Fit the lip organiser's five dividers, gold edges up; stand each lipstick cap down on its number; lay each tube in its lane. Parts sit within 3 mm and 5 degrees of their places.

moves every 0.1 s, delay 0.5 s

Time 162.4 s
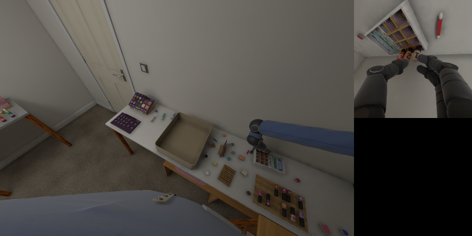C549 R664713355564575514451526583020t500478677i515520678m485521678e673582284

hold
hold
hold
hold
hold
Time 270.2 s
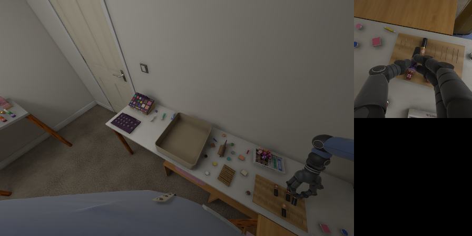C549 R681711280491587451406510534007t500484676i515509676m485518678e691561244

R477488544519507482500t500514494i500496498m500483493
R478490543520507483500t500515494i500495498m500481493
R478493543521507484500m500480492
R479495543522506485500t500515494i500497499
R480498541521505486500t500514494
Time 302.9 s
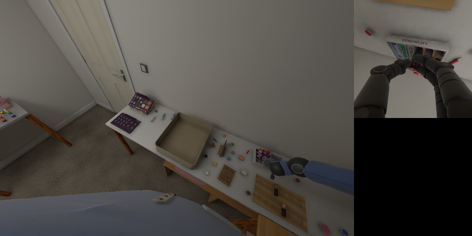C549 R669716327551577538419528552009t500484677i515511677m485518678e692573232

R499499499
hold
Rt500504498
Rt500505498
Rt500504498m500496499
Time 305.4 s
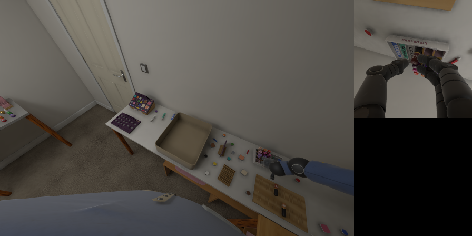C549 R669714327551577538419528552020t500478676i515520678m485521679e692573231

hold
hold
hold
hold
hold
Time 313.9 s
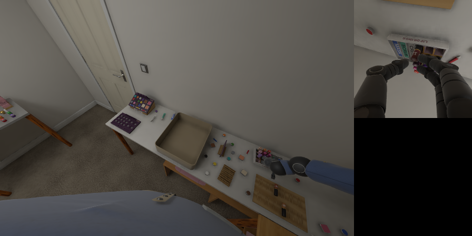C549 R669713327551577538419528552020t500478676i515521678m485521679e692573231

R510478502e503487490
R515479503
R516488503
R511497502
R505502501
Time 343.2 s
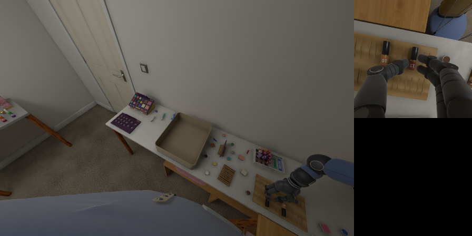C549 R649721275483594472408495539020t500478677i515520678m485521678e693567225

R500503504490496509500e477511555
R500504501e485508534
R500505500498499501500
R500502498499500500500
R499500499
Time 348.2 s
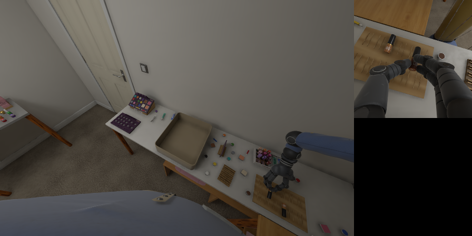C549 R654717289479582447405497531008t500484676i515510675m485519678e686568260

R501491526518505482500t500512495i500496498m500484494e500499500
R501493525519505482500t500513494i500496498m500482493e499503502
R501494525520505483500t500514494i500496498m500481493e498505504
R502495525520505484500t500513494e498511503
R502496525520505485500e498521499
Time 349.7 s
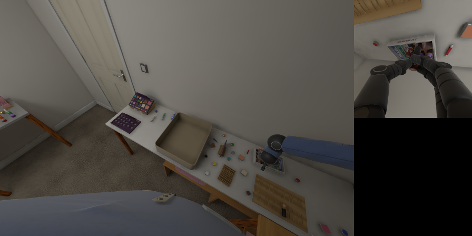C549 R661708330556579525436522574002t500486676i515503674m485520679e686571260

Rm500491497
hold
hold
R498505498
R498512497
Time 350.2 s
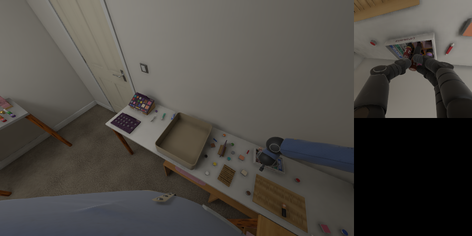C549 R661710331557577527436522574008t500484677i515510676m485519679e685572260

R498517497e497506504
R497518499e496508505
R498514500t500505498e497509500
R498510498t500504498m500493497e500510493
R498504498e502508489
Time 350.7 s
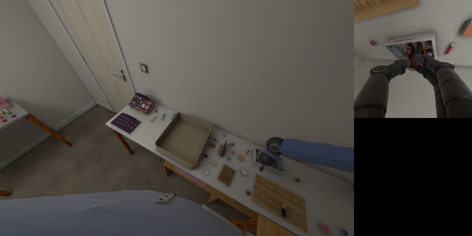C549 R661711331557577527436521574009t500483677i515511677m485518679e685573260

R498502499e502508488
R499499500t500506498i500499500m500492497
Rt500507498i500498500m500491497
Rt500508497i500498499m500490497
hold
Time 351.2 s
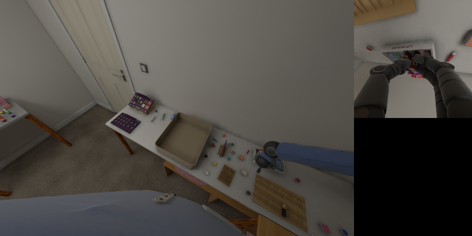C549 R661719330558577526437522574009t500483677i515511677m485518679e684577261

Rt500505498m500493497
Rt500501500i500501501m500497499
Rt500499500i500502501m500501500
Rt500497500i500503501m500502500
Rt500496500i500504500m500503500
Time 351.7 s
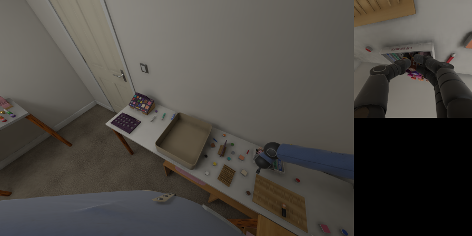C549 R661720331557577527436522574008t500484677i515510676m485518679e684580259

Rt500496500i500505500m500503500
Rt500497500i500506500m500502500
Ri500505501m500499500
Ri500504501m500498499
Ri500503501
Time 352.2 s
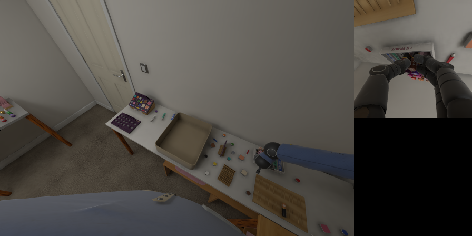C549 R661720331557578527436521574011t500482677i515511677m485520679e685580259

hold
R498493499i500502501
R498488499
R499482499
R499481499
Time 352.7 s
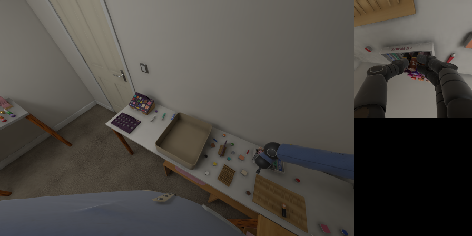C549 R661720331557578527436521574019t500478677i515519677m485521678e685580259

R499485500499500499500
R498492500
hold
R498498499500500500500
hold
hold
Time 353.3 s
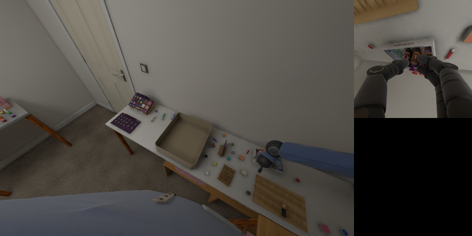C549 R661715330557578527436521574019t500478677i515520678m485520678e686578257

hold
R499492496497500501500
R500486491494499503500e505486493
R502485482488498507500
R504489473482497511500
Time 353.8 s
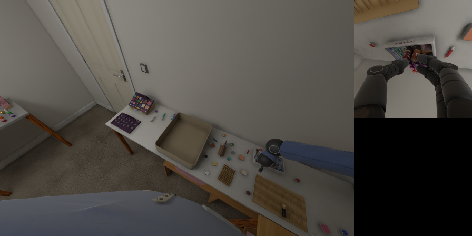C549 R661713330557578526436522574019t500478677i515520678m485520678e686577257

R506493468478496513500
R507497467477495514500
R507500467478495515500
R506503467479495516500e505492485
R506505467480494518500e503494489
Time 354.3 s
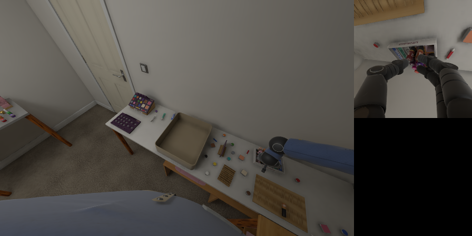C549 R662709326553582521434525570019t500478677i515520678m485520678e687573254

R507506467480494518500
R507508466481495519500
R506509466482495519500
R507510465483494520500
R507510466484494521500
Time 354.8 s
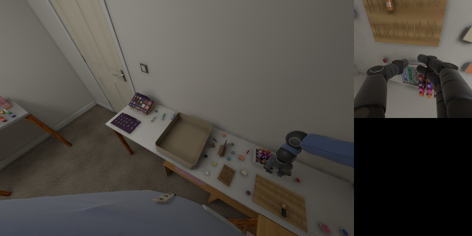C549 R664709309530595491421530553019t500478677i515520678m485520678e691566245

R507511466484495521500e494511521
R506511467485496521500e492508530
R507511468486496521500e490514532
R507511468488496521500e488521532
R505510472490497518500
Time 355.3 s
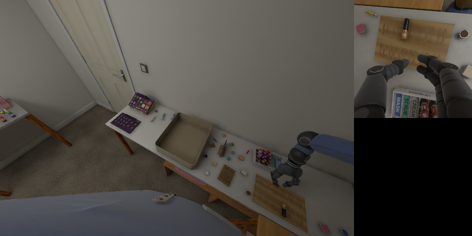C549 R667714291500593462408515536019t500478677i515520678m485520678e691567243

R503508479493498514500e487522529
R501508487495499508500e488516526
R500506493497500504500e490510521
Re493506514
hold
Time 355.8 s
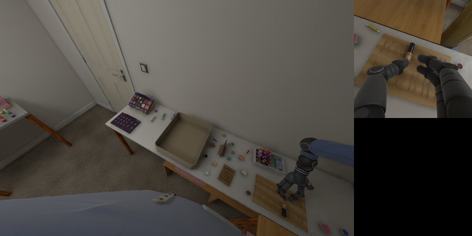C549 R670720273471574440405485528020t500478677i515520678m485520678e687573254

hold
R499499499
hold
hold
hold
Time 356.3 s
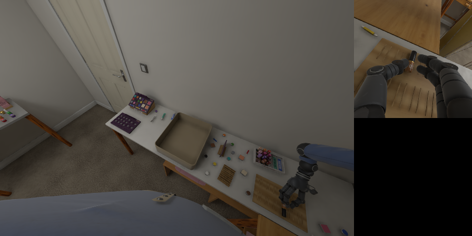C549 R671724267461564434408473529020t500478677i515520678m485520678e683578263

R498501498500499500500
R498505497
R499510497
R499513498
R499514499
R499512499501499499500
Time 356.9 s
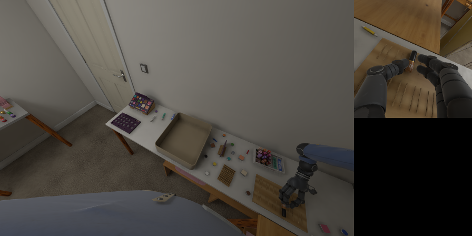C549 R671724267461564434408474529020t500478677i515520678m485520678e683579263

R498507500
R498502500
R498501500
hold
Rt500499500
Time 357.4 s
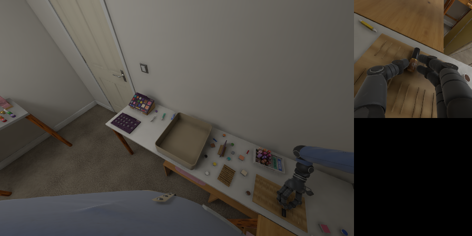C549 R671731266461564433408473528020t500478677i515520678m485520678e681583266

Rt500498501
Rt500503501i500495500m500496500
hold
Rt500504500i500494500m500495500
Rt500504500m500494500
Rt500507497i500495498m500495498
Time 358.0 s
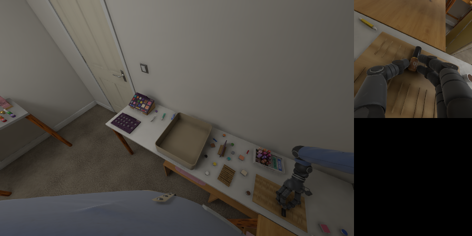C549 R672732267463564433407475527019t500479676i515520678m485520678e681585266

Rt500514494i500491496m500489496
Rt500515493i500490495m500487495
Rt500516493i500489495m500485494
Rt500516493i500488495m500484494
Rt500517493m500483494
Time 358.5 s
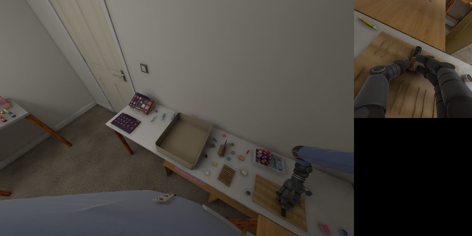C549 R671732267462564433407474527012t500482677i515514678m485519679e681585266

R498500499m500483493
hold
hold
hold
R498497499
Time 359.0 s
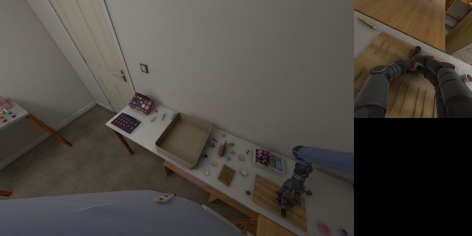C549 R672732267462564433408473527008t500485676i515512676m485519678e681585266

R498490499
R498482500
R497474504501501497500t500508496i500501501m500483494
R495471509502501493500t500502499i500506503m500488496
R493471518505502486500i500507503
R490472528508503480500t500504499i500504502e511468483
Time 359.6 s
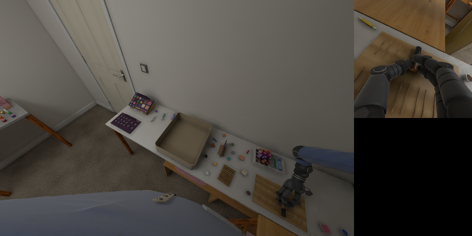C549 R671731267462564434407474527003t500487675i515505674m485520678e681584266

R488474534510505478500t500505498i500502501m500490497
R486475537511506477500t500507497i500499500m500489497
R487478536513506477500t500506497i500500499m500490497
R487479536514506477500t500507497
R487481534515507478500t500505498i500501500
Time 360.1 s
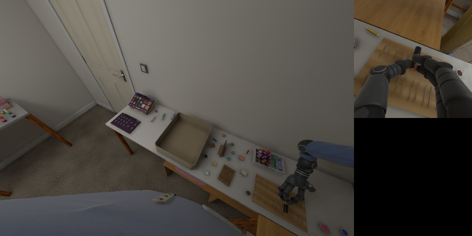C549 R670719272471573438405486528006t500485676i515508676m485520678e686573258

R487482535516507479500t500507497i500500501m500489496
R487484534516507480500i500499500e498491510
R487485535517507481500t500509496i500497499m500487495
R487487535518507481500t500507498i500499500m500489496
R487489534519507482500t500509496i500499499m500487495
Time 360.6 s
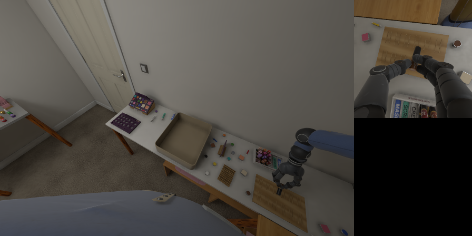C549 R665708292501590457409519538007t500485676i515508675m485519678e690561251

R487491534520507483500t500511496i500498499m500486495
R488493533521507484500t500512495i500497498m500485494
R488496533522506484500t500513494i500496498m500483493e486509534
R488499532521506486500t500514494i500496499m500482493
R490502527518504488500i500497499
